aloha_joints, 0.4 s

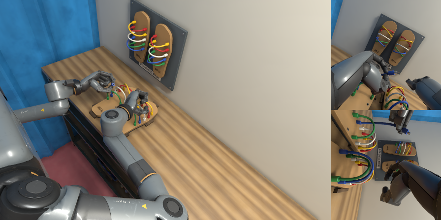R joints 56 51 -82 124 -20 -65 41, 559 1 137, 84 -23 -50, 42 86 31, 8, tips 17 29 108, 25 63 109, 6 43 75, -13 40 66. L joints -22 27 -25 140 -31 -35 112, 485 145 162, 68 -66 -32, -73 -65 -20, 0, tips 18 -36 107, 24 -52 109, 6 -45 63, -14 -42 56. Torso joints 619. Base. Camera 166 -424 779, 51 42 -75, 75 -65 15
[-0.387, 0.466, -0.441, 2.449, -0.537, -0.618, 1.960, 0.00, 0.018, -0.036, 0.107, 0.024, -0.052, 0.109, 0.006, -0.045, 0.063, -0.014, -0.042, 0.056, 0.983, 0.896, -1.433, 2.162, -0.351, -1.131, 0.720, 0.08, 0.017, 0.029, 0.108, 0.025, 0.063, 0.109, 0.006, 0.043, 0.075, -0.013, 0.040, 0.066, 0.619, 0.000, 0.000, 0.000]

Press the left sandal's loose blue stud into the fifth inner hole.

[-0.305, 0.681, -0.540, 2.448, -0.625, -0.714, 1.737, 0.00, 0.023, -0.064, 0.088, 0.022, -0.026, 0.085, 0.006, -0.044, 0.064, -0.013, -0.042, 0.057, 0.983, 0.896, -1.434, 2.163, -0.351, -1.131, 0.720, 0.09, 0.017, 0.029, 0.108, 0.026, 0.064, 0.109, 0.006, 0.043, 0.075, -0.013, 0.040, 0.067, 0.619, 0.000, 0.000, 0.000]
